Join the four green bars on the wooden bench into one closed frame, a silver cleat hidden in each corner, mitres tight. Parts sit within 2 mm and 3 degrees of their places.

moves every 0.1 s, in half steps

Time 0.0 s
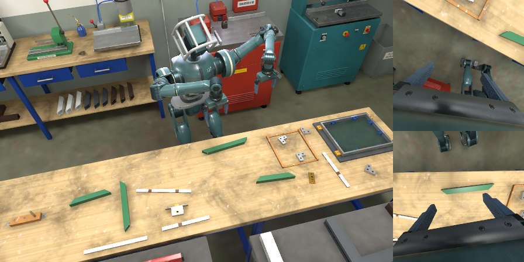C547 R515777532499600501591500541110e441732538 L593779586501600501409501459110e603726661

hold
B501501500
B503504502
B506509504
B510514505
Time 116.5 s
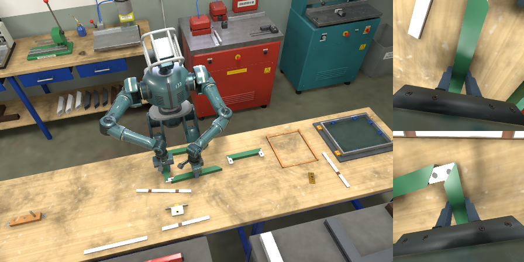C547 R440837485501600500402501480030e371763510 L487838477502600503475498597030e527782538

L492500485500514500500
L489500495
hold
L498500499
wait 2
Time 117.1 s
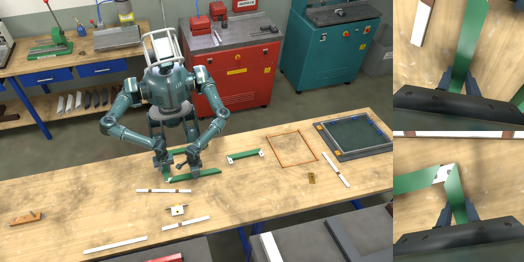C547 R440837485500600500402500480030e371762510 L485838476502600503480498598030e524781537

hold
L489500501
L477500501
L475500501
L480500498
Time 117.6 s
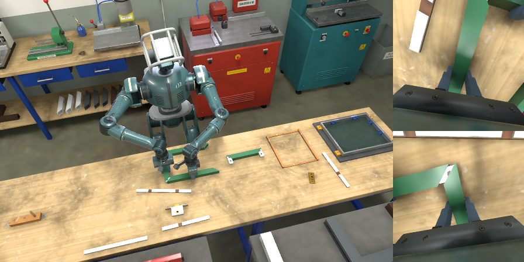C547 R440837485500600500402500480030e371762510 L482838476502600502480498598030e522782536

L486500498
L490500499
L494500500
hold
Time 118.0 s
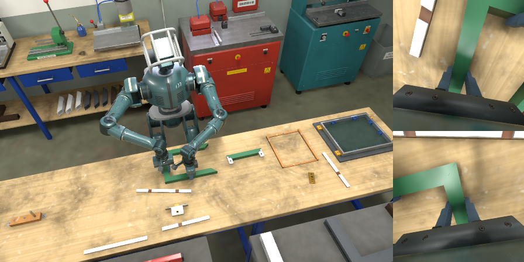C547 R440837485500600500402500480030e371762510 L480838475503600502479498598030e520782535

hold
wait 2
L500502500500500500518
hold
hold
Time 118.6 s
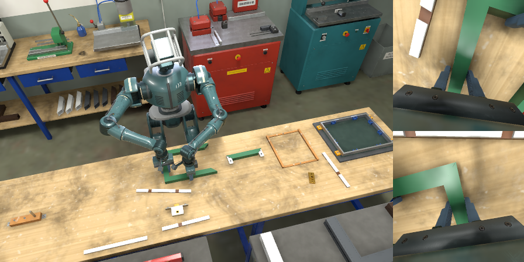C547 R439837485500600500402500480030e371762510 L479838475503600502479498598043e520782535

hold
hold
hold
L500492500500500500504e501488498
L500480500
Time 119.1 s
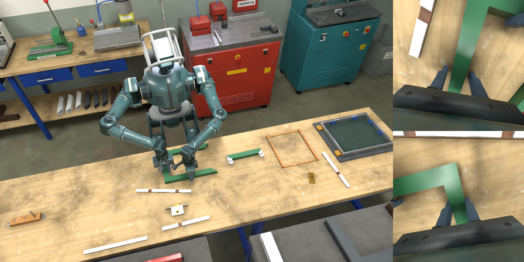C547 R439837485500600500402500480030e371762510 L480838475503600502479498598048e520781535

L511466505
L528454512
L552456522
L576470533
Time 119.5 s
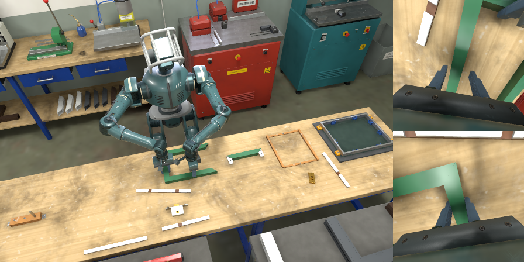C547 R439837485500600500402500480030e371762509 L484830477502600502479498598052e527777537

L592482540
L600492542e586496547
L600496542e582496554
L599496544e577498558
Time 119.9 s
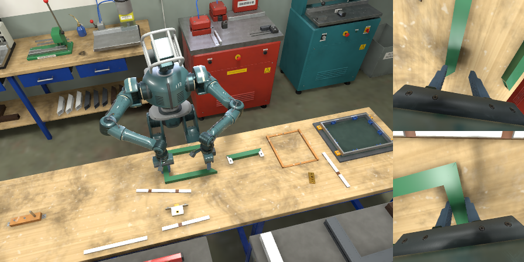C547 R439837485500600500402500480030e371762510 L506826487502600502479498598052e546776547

L599498544e571498563
L598498542e564498565
L600498542e558494565
L600498542501502498500
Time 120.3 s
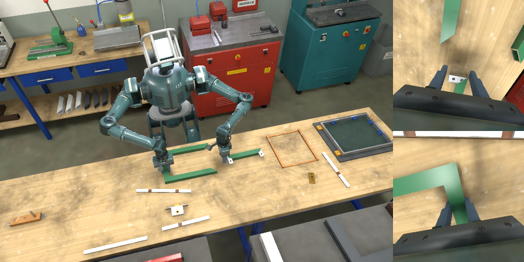C547 R439837485500600500402500480030e371763510 L528826497502600503479498598052e561776562

L600496542
L598498542500500500500
L598496542
L594492541
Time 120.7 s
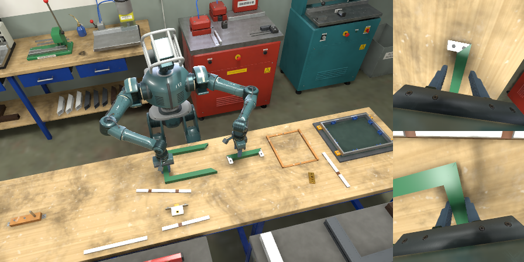C547 R439837485500600500402500480030e371763510 L550825507501600502480498598052e570775577

L580492534
L556492523
L531494514501500498500
L511498505
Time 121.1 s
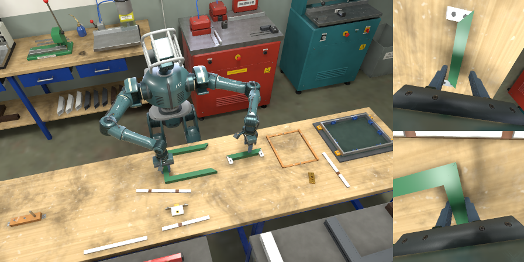C547 R439837485500600500402500480030e371763510 L563823513501600502480498598052e573774584

hold
hold
L506518495500498500500
L509538490500496500500
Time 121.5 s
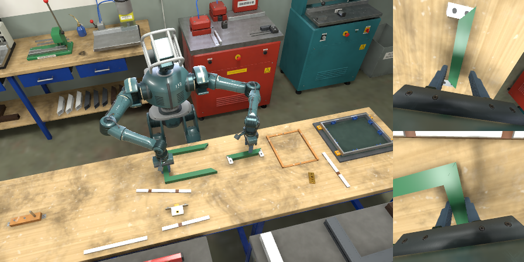C547 R439837485500600500402500480030e371763510 L564826512502600503479498598052e573775584

L509556490e497510495
L504562493500498500500
L501548496
L501530498
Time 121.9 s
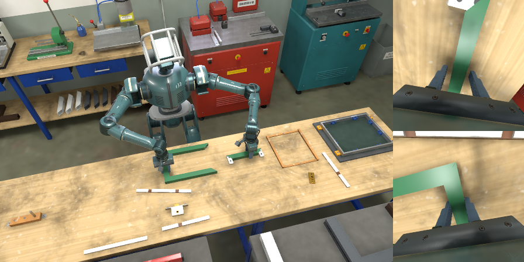C547 R440837485500600500402500480030e371763510 L565836511502600503478498597052e572778583

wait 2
L500500500
hold
L500500500500500500460
L500500500500500500460
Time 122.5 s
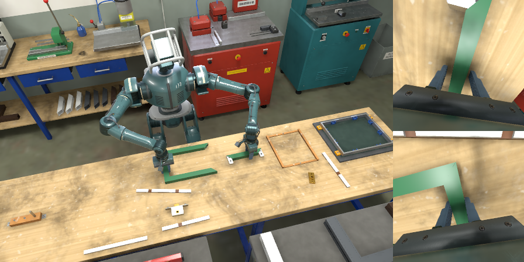C547 R440837485500600500402500480030e371763510 L565838511502600503478498597051e572778583

L500500500500500500460
L500500500500500500460
L500500500500500500467
hold
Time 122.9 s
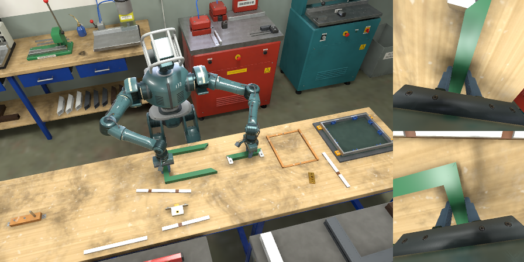C547 R440837485500600500402500480030e371763510 L565838511502600503478498597030e572778583

hold
hold
L500490500
L500480500
L494466498498506499500
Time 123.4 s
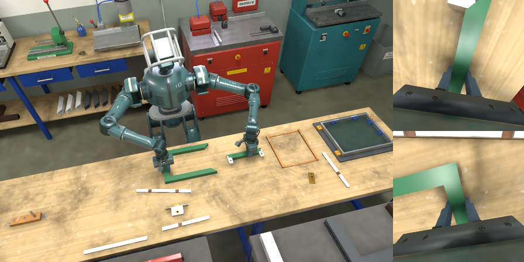C547 R440837485500600500402500480030e371763510 L565837511502600503478498597030e572778583

L488460498500512500500
L478456496499524502500
L467460492499538502500
L457472489500550500500
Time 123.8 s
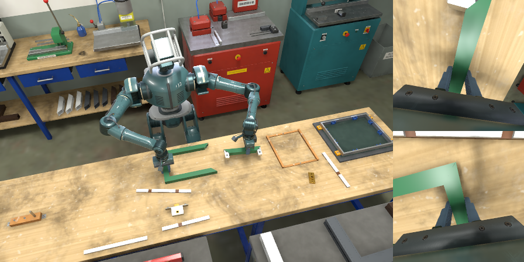C547 R440837485500600500402500480030e371763510 L560828510502600502496498600030e572776582

L449484489502556501500
L445490488502560501500
L445494488500562500500e489494474
L446496486500562500500e488496476
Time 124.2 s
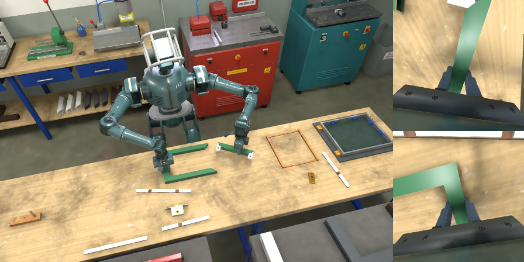C547 R440837485500600500402500480030e371763510 L549825507502600502541497591030e570775576

L446498486499562502500e486498471
L445502488501560502500e485502473
L445502488502562501500e484500470
L445504488500562500500
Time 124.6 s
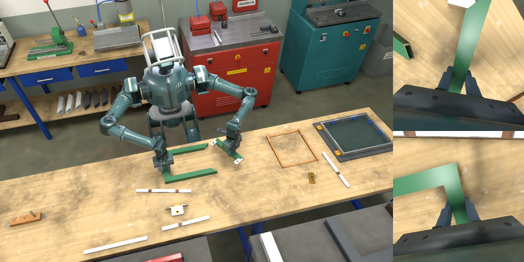C547 R440837485500600500402500480030e371763510 L537826504502600502578497562030e567775570

L449508489500560500500
L457518489502550501500
L465528492501540502500
L475536493499528502500
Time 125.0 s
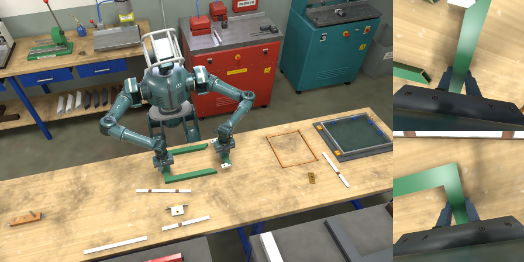C547 R440837485500600500402500480030e371763510 L527830502502600503596498527030e563777565

L485540495500516500500
L492536498500506500500
L498526499
L501516502
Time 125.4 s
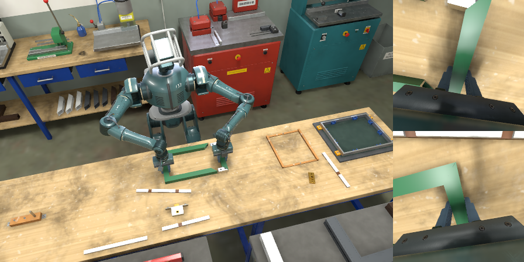C547 R440837485500600500402500480030e371763510 L525838501502600502598498520030e562781564

L502506501
hold
hold
hold
L499506502501500502500
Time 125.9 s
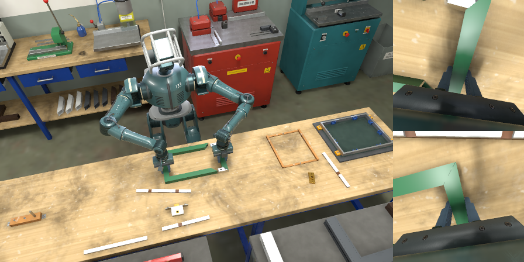C547 R439837485500600500402500480030e371763510 L525838501501600502598498520030e562781564

hold
L499506502501500502500
hold
hold
L496504505501500502500
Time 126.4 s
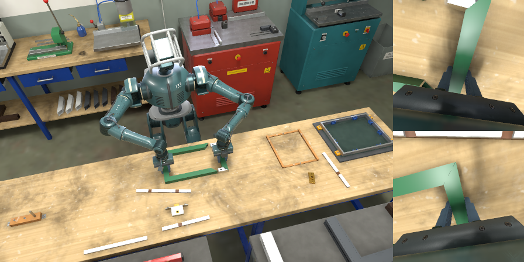C547 R439837485500600500402500480030e371763510 L525838501500600502598499520030e562781564

L491504510501500504500
L489502507
L491502503
hold
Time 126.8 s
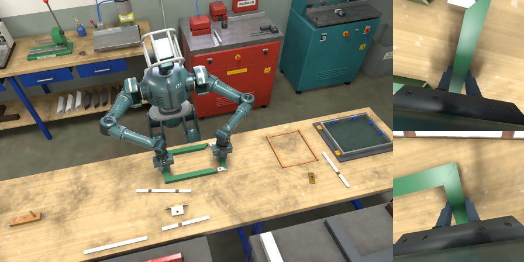C547 R439837485500600500402500480030e371763510 L524838502499600502598501520030e562781564

L496502501
L496502501
hold
L496504499500500500500
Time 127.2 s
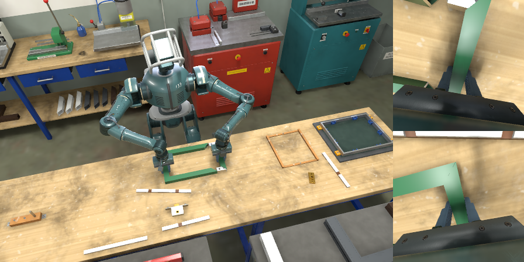C547 R440837485500600500402500480030e371763510 L523838502499600502598501520030e562781564

L496504499501500498500
L496504499501500498500
hold
L498502499499500504500
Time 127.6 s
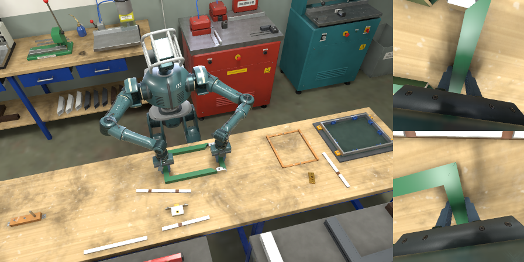C547 R440837485500600500402500480030e371763510 L523838502501600502598499520030e561781563

L498502499498500506500
hold
L498502499
L498504499500500500500
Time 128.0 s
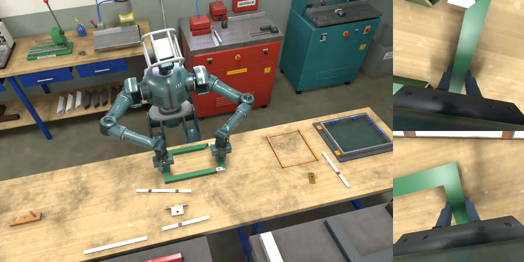C547 R440837485500600500402500480030e371763510 L523838502499600502598501520030e562781564

L496504499501500496500
hold
hold
L498502501499498504500
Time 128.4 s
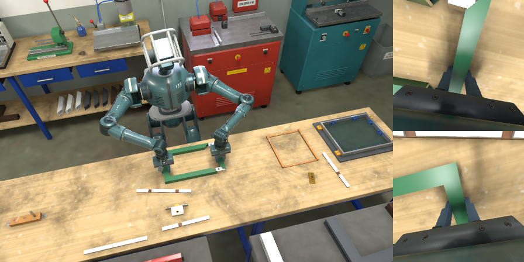C547 R440837485500600500402500480030e371763510 L522838502501600502598499520030e561781563

L498502501500498508500
L498502499
L498502499
L496504499501500498500
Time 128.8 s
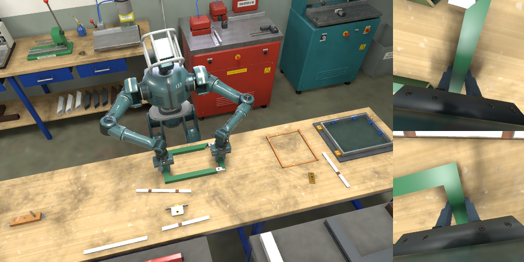C547 R440837485500600500402500480030e371763510 L522838502498600501598501520030e562781564

L496504499501500496500
hold
L496502499
L496502501499500504500
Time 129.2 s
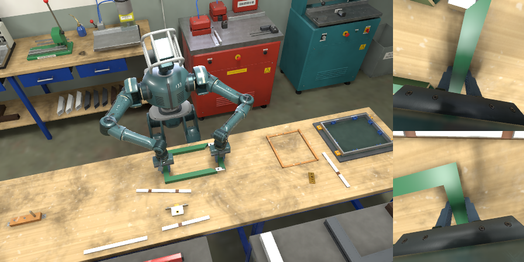C547 R440837485500600500402500480030e371763510 L522838501500600502598499520030e561781563

L496502501
L496502499
L494502498500500500500
hold
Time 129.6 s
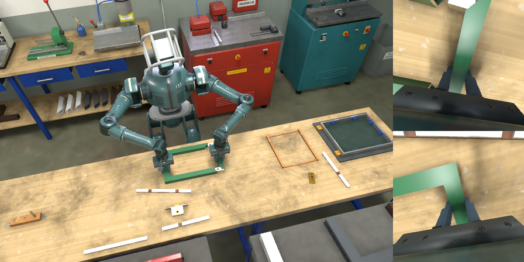C547 R440837485500600500402500480030e371763510 L521838501499600502598500520030e561781563

hold
L498502499
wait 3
L492502500
L486502498500500500500
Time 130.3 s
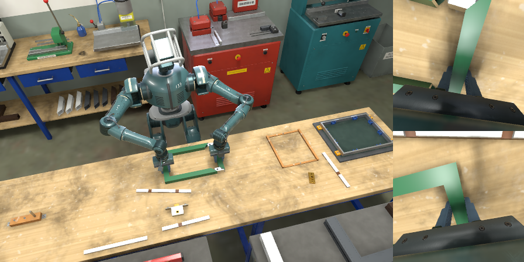C547 R440837485500600500402500480030e371763510 L520838501500600502598500520030e560781562

L486502498
L486502498
L485502495e491494489
L483500495
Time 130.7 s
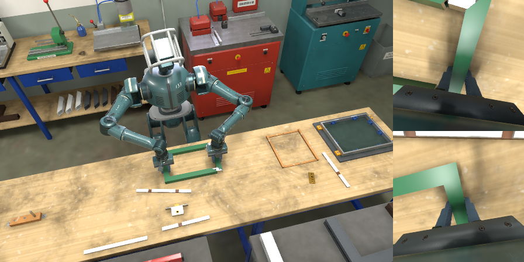C547 R440837485500600500402500480030e371763510 L517838501500600502598499520030e559781560

L480500496
L476500497
L475500494
L478500496502500501500
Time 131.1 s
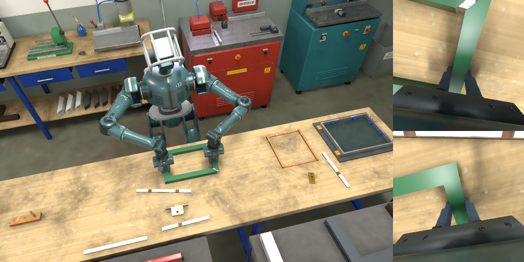C547 R440837485500600500402500480030e371762509 L512838499500600502598499520030e556781557

L484500497
L488500498
hold
hold
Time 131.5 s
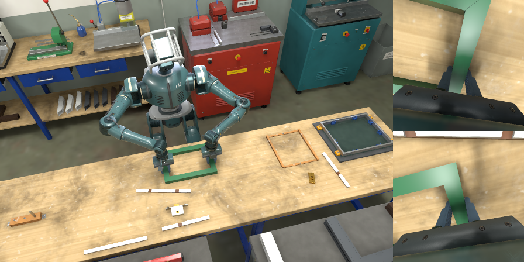C547 R440837485500600500402500480030e371762509 L509838499500600502598499520030e555781556

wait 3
L498500499
L496500499
hold
hold
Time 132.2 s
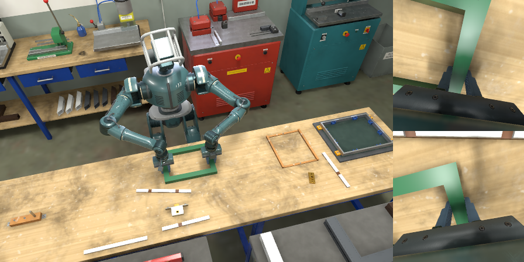C547 R440837485500600500402500480030e371762509 L509838499501600502598499520030e555781556

hold
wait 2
R500500500500500500518 L498502501500500500518
hold
hold
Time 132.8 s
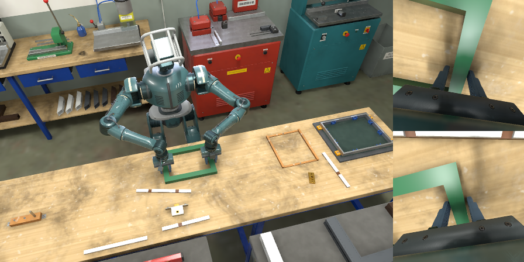C547 R439837485500600500402500480040e371762509 L509838499501600502598499520043e555781556

hold
hold
hold
R500496500500500500504 L500494500500500500504
R500486500 L500484500
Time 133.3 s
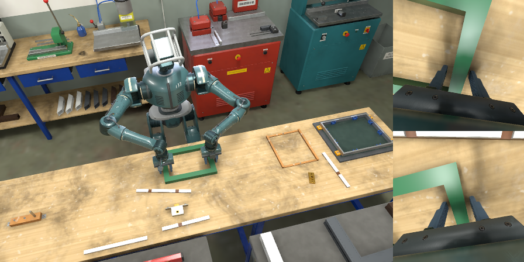C547 R440837485500600500402500480052e371762510 L509837499501600502598499520052e555781556

R499466502 L500466500
R499444504 L501446504
R500428508 L501428511
R498418514 L500416515501500498500
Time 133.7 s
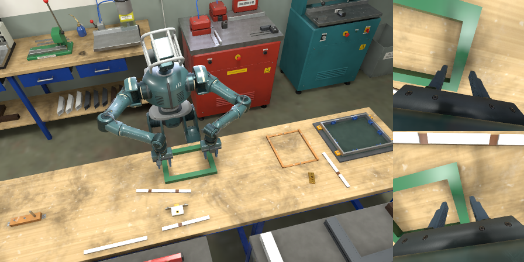C547 R439824486500600500402500480052e370757511 L509824500500600502598499520052e555777556

R495414517 L499414516
R495418517 L499418518501500498500e502458499
R496432513 L497432516501500498500
R499454510 L499454510
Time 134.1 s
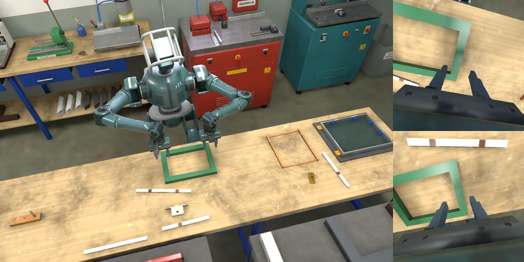C547 R439807489500600499402500481052e368749513 L508808503502600502598498520052e556768556

R500476506 L501476504
R499492502 L499490502
R500498500
hold
